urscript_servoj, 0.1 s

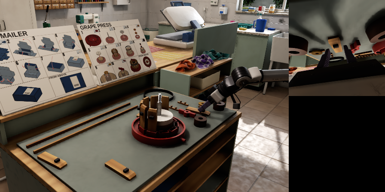R joints 93 85 -99 136 -126 56 44, 680 -118 924, 63 9 -77, -14 99 -1, 44. Torso joints 675. Base. Camera 182 882 1412, 60 -71 -37, -76 -65 2
servoj([1.6266, 1.4860, -1.7293, 2.3760, -2.2076, 0.9836, 0.7679])
rq_move(154)
set_torso([0.675])
set_base([0.000, 0.000, 0.0000])

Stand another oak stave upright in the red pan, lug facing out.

servoj([1.6182, 1.4660, -1.7544, 2.3619, -2.2404, 0.9781, 0.7702])
